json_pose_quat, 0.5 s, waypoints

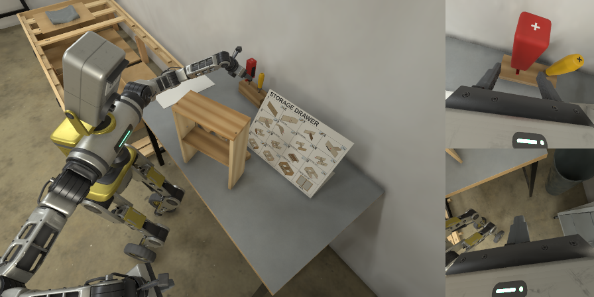R 423 -374 232, 33 34 -88, 72 -70 0, 0. L 406 687 156, 43 55 -72, 80 -60 2, 75. Base. Camera 596 -438 1001, -16 58 -80, 96 27 0
{"right": {"position": [0.423, -0.374, 0.232], "rotation": [0.097, -0.893, -0.377, -0.226], "gripper": 0.000}, "left": {"position": [0.406, 0.687, 0.156], "rotation": [0.162, -0.826, -0.419, -0.341], "gripper": 0.075}, "base": [0.000, 0.000, 0.000]}

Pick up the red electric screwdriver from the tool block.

{"right": {"position": [0.415, -0.321, 0.198], "rotation": [0.116, -0.827, -0.473, -0.280], "gripper": 0.050}, "left": {"position": [0.417, 0.701, 0.139], "rotation": [0.160, -0.828, -0.416, -0.341]}}
